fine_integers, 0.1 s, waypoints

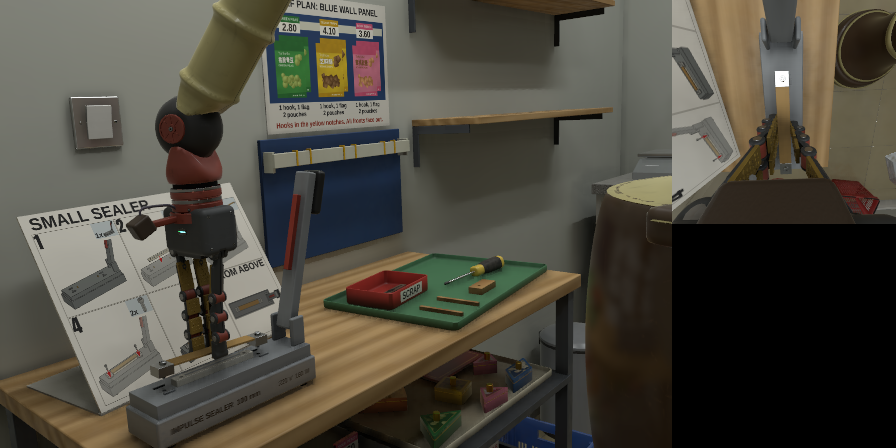R 471 464 99, -1 -1 -100, -93 -37 1, 19. Camera -318 636 380, 90 -41 -17, -42 -90 -5
47148,46373,9936,25863,-17590,-77,1862

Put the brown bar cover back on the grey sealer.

47031,46549,8809,25871,-17590,-25,1006
